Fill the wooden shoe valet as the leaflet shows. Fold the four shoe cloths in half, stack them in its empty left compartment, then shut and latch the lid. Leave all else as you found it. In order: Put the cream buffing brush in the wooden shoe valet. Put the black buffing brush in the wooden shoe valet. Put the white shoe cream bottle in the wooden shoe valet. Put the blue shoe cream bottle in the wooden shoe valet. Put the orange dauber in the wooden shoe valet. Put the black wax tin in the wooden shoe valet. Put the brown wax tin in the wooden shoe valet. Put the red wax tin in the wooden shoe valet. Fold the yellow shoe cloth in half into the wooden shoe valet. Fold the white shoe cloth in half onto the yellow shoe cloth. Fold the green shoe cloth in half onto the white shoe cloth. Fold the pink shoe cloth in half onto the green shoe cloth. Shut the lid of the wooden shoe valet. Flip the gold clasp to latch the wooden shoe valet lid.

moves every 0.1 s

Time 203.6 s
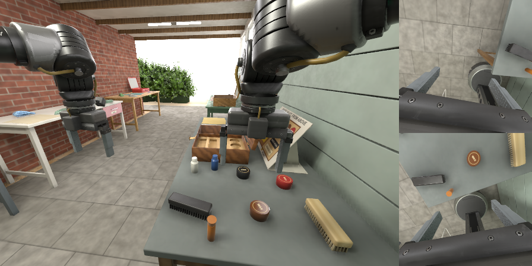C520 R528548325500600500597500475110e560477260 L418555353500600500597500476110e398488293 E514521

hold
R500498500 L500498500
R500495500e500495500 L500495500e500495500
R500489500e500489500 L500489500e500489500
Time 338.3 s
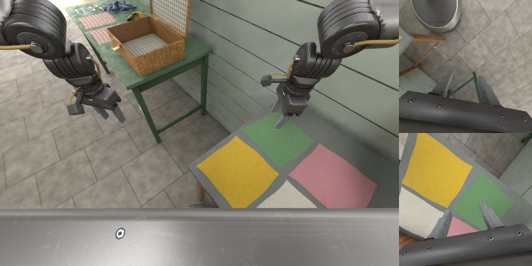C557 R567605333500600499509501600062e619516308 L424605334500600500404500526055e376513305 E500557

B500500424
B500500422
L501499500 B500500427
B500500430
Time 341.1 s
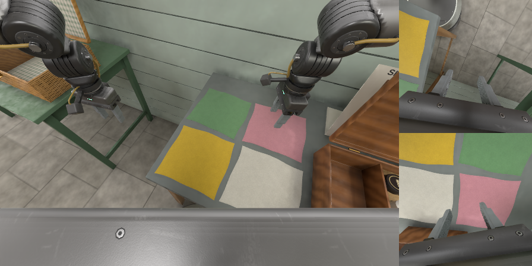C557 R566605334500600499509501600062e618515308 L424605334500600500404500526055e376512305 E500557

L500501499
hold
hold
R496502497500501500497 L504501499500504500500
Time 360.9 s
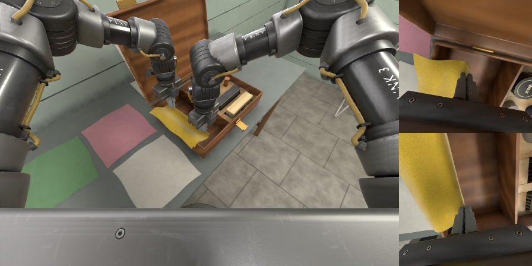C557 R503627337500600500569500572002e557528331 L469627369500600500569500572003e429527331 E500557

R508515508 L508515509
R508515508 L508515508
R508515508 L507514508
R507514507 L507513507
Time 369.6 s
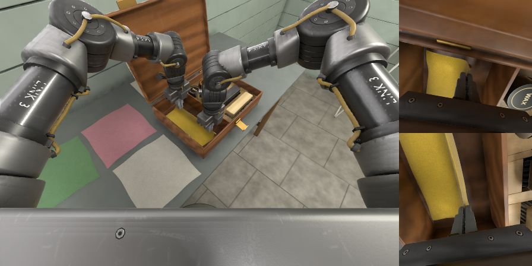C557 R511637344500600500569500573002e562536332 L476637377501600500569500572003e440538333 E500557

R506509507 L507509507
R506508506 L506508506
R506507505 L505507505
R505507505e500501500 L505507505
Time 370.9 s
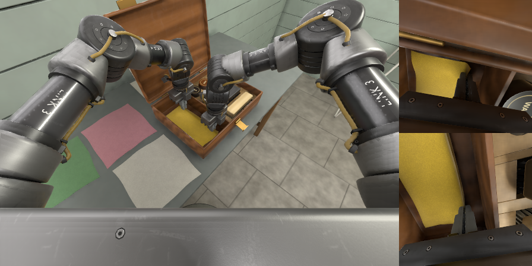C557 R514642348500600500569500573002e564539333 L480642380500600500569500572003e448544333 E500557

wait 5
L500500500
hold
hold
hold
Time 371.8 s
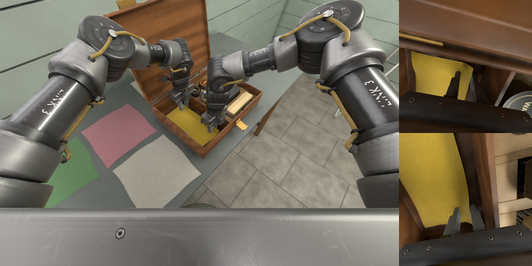C557 R514642347500600500569500573022e564539333 L480642380501600500569500572023e448544333 E500557

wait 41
R500497500500501500500 L500497500
R500494500499501499500 L500495500
R500491500 L500491500500500501500
R500489500 L500489500
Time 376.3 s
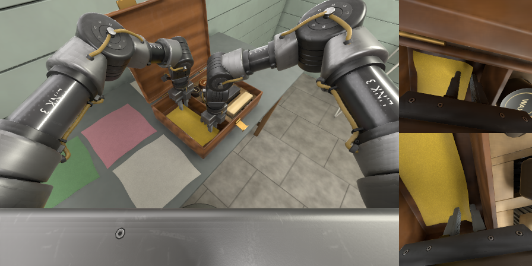C557 R514640348501600500570500572022e563537332 L480640380500600500569500572023e448543333 E500557

R500488500 L500487500
R500488499 L500488500
R500490499 L500490499
R500493500 L500493500
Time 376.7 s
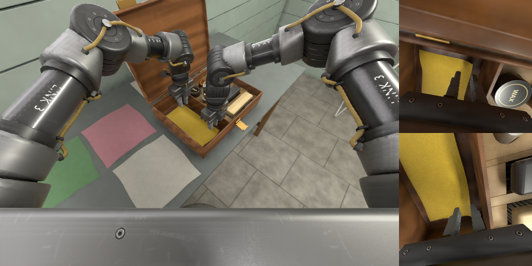C557 R514635348500600500570500572022e564534332 L480636380500600500569500572023e448540332 E500557

L500496500
R500499500
hold
hold
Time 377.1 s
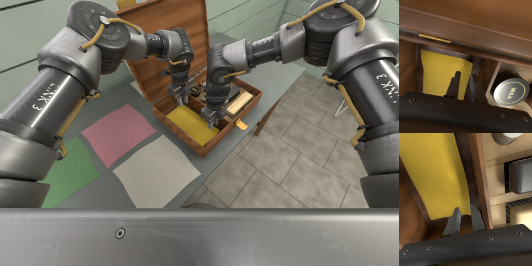C557 R514635348501600500570500572022e564534332 L480635380500600500569500572023e448539332 E500557

R499493499501500501500 L499493500
R499485499 L499485499500500499500
R499475498 L498475498
R498469497 L498469497
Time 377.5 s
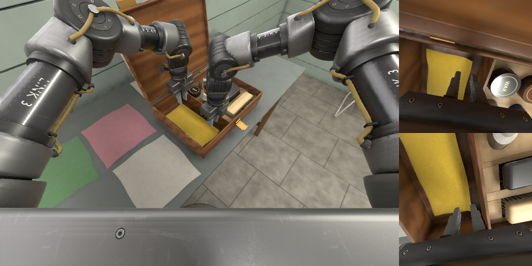C557 R514628347499600501569500572022e566530331 L479628380500600500569500572023e445535332 E500557

R497466497e501474494 L498465497
R498467496500499500500e501474493 L498467495500499500500
R502473492500495500500e504477493 L497473486500496500500
R506481487500492500504 L496481477500492500504
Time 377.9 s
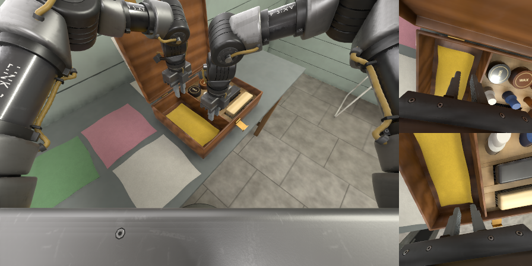C557 R514615345500600501566500575022e567520329 L478615376501600500567499575023e441524330 E500557

R509489485500489500500 L496489471499488500500
R510495484500487500506 L497495468499487500506
R510498484499487500500 L497498466499487500500
R510499484499487499500 L497499465500487500500
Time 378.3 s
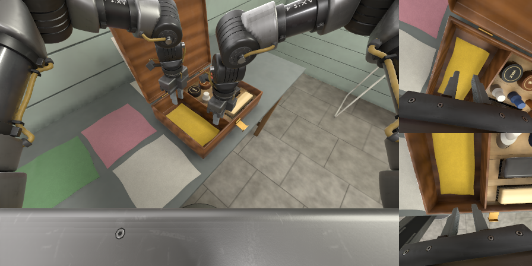C557 R518613338499600500552500585028e572516327 L477613363500600500552500586029e431520329 E500557

R509499484500487499500 L498499465500487500500
R509499484500487500504 L499498465499487500504
R509499485500487500500 L499498465499487500500
R509499485500487500500 L500499464499487500500
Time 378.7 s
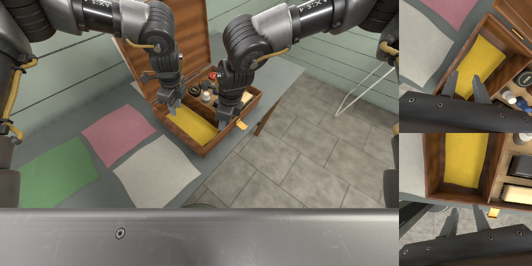C557 R521613332500600501535499594032e575515326 L476613349501600500535499594033e423519329 E500557

R507499485500487500500 L500499464499487500500
R507498485500487500504 L500499464500487500504
R507499485500487500500 L501499465500487500500
R507499485500487500500e503494497 L502499464499487500500
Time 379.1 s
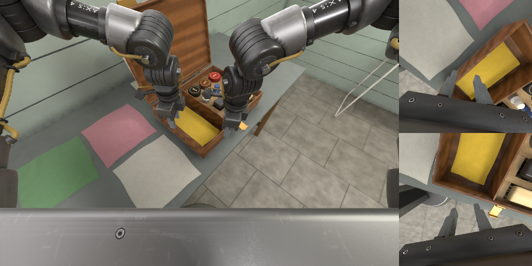C557 R524612326499600501517499598036e578513325 L477612334501600501517499599037e420519328 E500557

R506499486499487500500 L502499464499487500500
R505498486500487500504 L502499463499486500504
R504499486500486500500 L503499463499486500500e509495499
R504499486500487499500 L504498464500487500500
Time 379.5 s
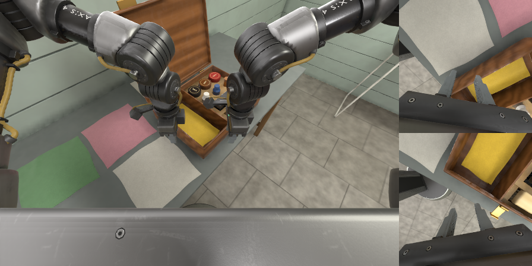C557 R526612320499600501498499600040e580512324 L478612319501600500498500600041e422519328 E500557

R504499486500487499500 L504498464500487501500
R503499486500487500504 L504499465499487500504
R502499489500489500500 L504499470499489500500
R501499492499492500500 L503499478499492500500
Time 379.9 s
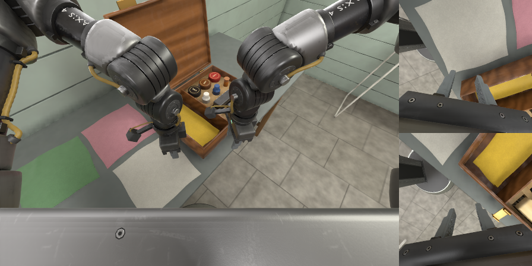C557 R527612315500600501482499598044e579511324 L479611306500600500481500598045e427517328 E500557

L502500488
R500500498 L501500496
L500500500500500500500
hold
hold
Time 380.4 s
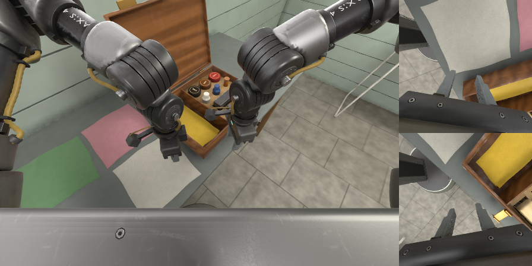C557 R527612314500600500480500598044e579511324 L479611304500600500479500598045e429516328 E500557

B500500503
B500500512
B500500527
B500500541
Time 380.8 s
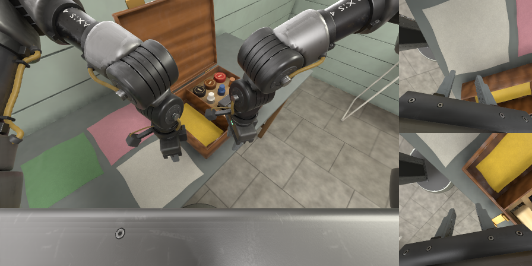C557 R527612314500600500480500598044e580511322 L479611304500600500479500598045e430516329 E500557

B500500553
R498499500 L498500499 B500500562
L499500499 B500500570
R499500500 B500500573
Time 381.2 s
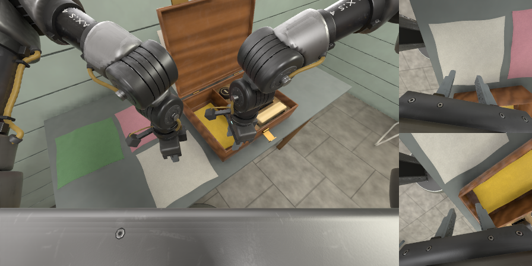C557 R527612314500600500480500598044e582511322 L479611304500600500479500598045e432516330 E500557

B500500573
B500500572
B500500567
B500500560
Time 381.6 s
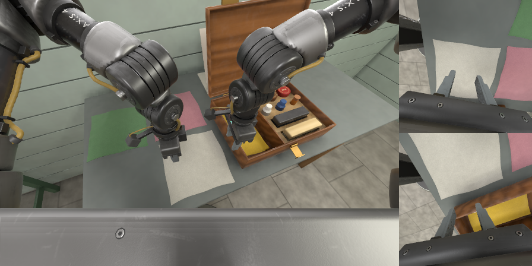C557 R527612314500600500480500598044e582511322 L479612304500600500479500598045e432516330 E500557

B500500551
B500500539
B500500525
B500500511
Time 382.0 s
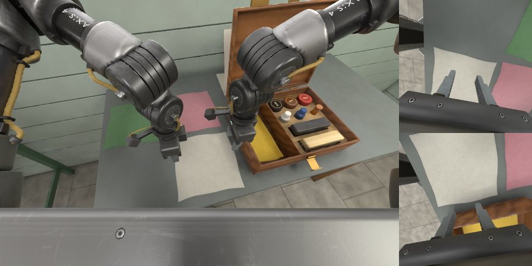C557 R527612314500600500480500598044e580511324 L479611304501600500479500598045e430516328 E500557

R502500499 L502500500
hold
hold
hold
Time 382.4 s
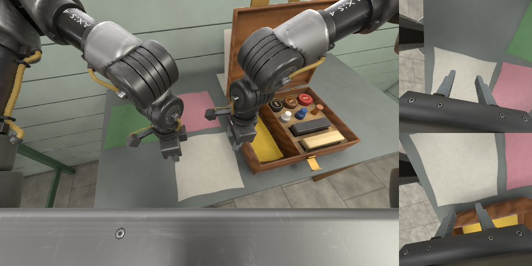C557 R527612314500600500480500598044e579511324 L479612304500600500479500598045e429517328 E500557

hold
R500507500 L501507500
R501515500 L502515500500501500500
R502525500500501500500 L503526501
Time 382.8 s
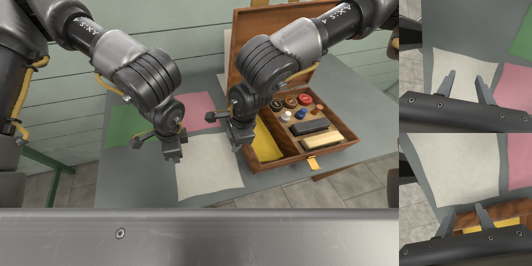C557 R527615314500600500480500598044e579513325 L480614304500600500480500598045e430519330 E500557

R502531501 L503531502
R501534500 L503535502
R501535499 L503535501500501500500
R501532499 L503532501
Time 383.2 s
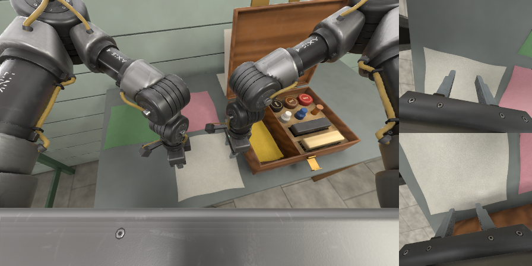C557 R528630314500600500480500598044e577525329 L481630305500600499481501598045e434532332 E500557

R502530500500501500500e496524506 L503530501
R501526500 L501526500
R500522500 L500522500
R500519499 L500518500
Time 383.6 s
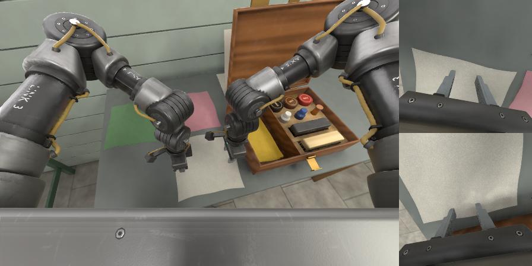C557 R528640314500600500481500598044e576535331 L482640305500600500481500598045e435543334 E500557

R500516500 L500516500e504511500
R500511500 L500512499e503508500
R500508500 L501508500
R500505500 L500505500
